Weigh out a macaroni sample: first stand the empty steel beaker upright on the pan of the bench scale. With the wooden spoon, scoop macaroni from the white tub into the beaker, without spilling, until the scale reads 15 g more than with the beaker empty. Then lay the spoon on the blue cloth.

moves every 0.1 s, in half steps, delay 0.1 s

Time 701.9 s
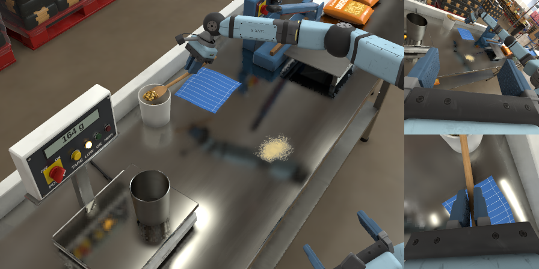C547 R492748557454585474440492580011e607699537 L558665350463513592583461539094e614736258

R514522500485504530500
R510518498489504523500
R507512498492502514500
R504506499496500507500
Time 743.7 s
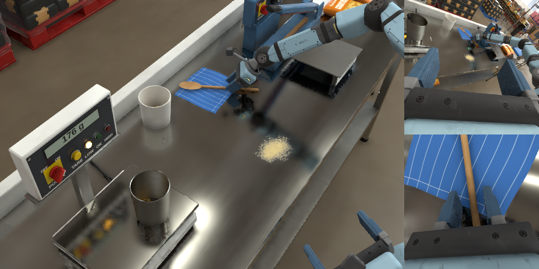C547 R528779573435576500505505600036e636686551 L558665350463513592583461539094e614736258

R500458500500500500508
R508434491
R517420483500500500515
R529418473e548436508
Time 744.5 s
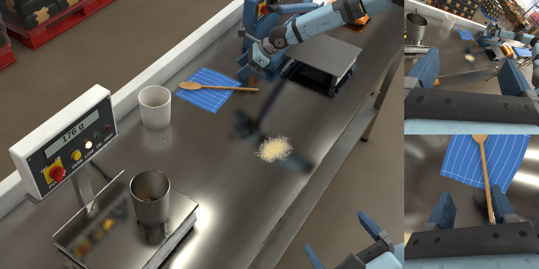C547 R537751565435576501506504600058e650665553 L558665350463513592583461539094e614736258

R518468481
R507486490
R501496499499498499503
hold
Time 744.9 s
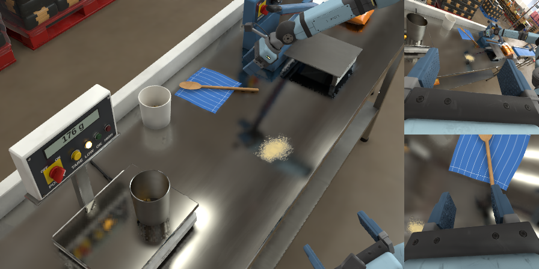C547 R540745561435576500506505600058e655657552 L558665350463513592583461539094e614736258

R500500500499500501500
hold
hold
hold
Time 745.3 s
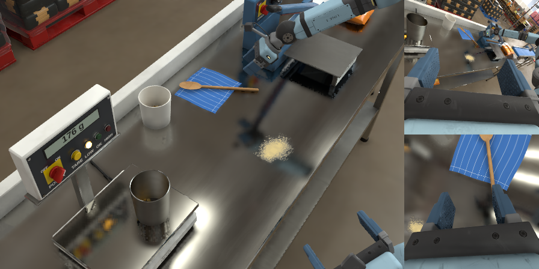C547 R540745561435576499505505600061e655657552 L558665350463513592583461539094e614736258

hold
hold
hold
hold
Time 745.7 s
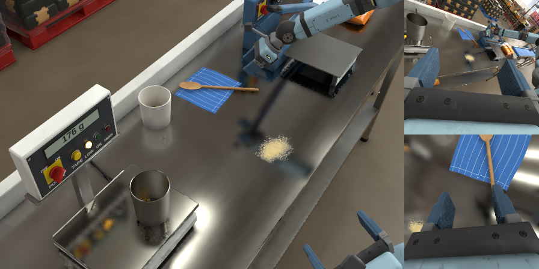C547 R540745561435576499505505600061e655657552 L558665350463513592583461539094e614736258

hold
hold
hold
hold
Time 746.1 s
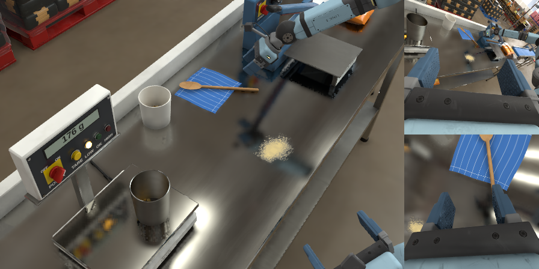C547 R540745561435576499505505600061e655657552 L558665350463513592583461539094e614736258

hold
hold
hold
hold
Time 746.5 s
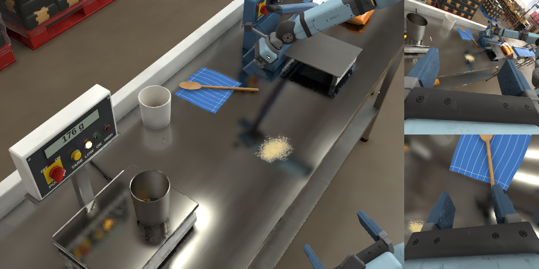C547 R540745561435576499505505600061e655657552 L558665350463513592583461539094e614736258

done
